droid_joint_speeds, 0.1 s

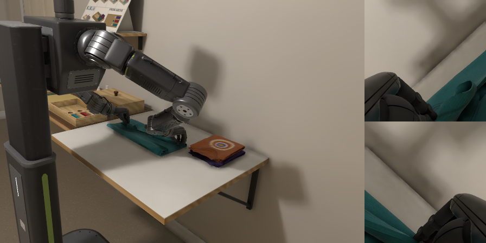R joints 55 48 -112 109 -24 -68 116, 471 -181 812, 41 0 -91, 91 -1 41, 0, tips 13 32 104, 19 42 106, 4 44 107, -11 38 102, -24 40 91. L joints 42 45 -104 119 -29 -80 106, 403 124 824, 40 0 -91, -91 1 -40, 0, tips 11 -37 105, 18 -45 106, 2 -43 106, -11 -39 102, -23 -40 92. Torso joints 788. Base. Camera -455 -1033 1385, 69 63 -35, 69 -72 7

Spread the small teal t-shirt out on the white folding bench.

[-0.04, -0.03, 0.00, -0.06, -0.09, -0.01, 0.07, 1.00, 0.000, 0.000, 0.000, 0.000, 0.000, 0.000, 0.000, 0.000, 0.000, 0.000, 0.000, 0.000, 0.000, 0.000, 0.000, -0.19, -0.01, 0.14, -0.10, -0.15, 0.08, -0.02, 1.00, 0.000, 0.000, 0.000, 0.000, 0.000, 0.000, 0.000, 0.000, 0.000, 0.000, 0.000, 0.000, 0.000, 0.000, 0.000, 0.004, 0.000, 0.000, 0.00]
